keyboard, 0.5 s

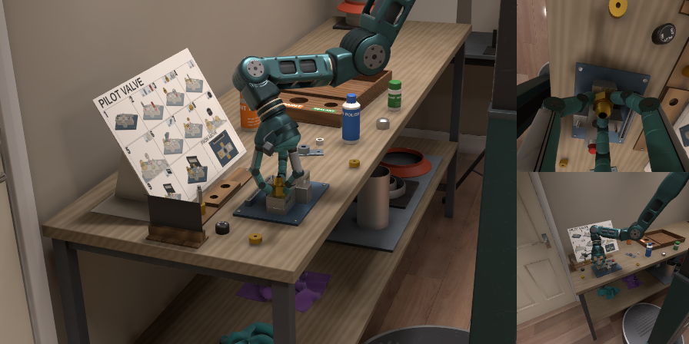R 19 720 1558, 0 100 0, -74 0 68, 27, tips 0 -22 152, 19 11 152, -19 11 152. Base. Camera 1636, -1 40 91, 100 3 0

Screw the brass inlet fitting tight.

> e52 x17 thumb 0 5 -2 index -6 -4 -4 middle 6 -3 -4
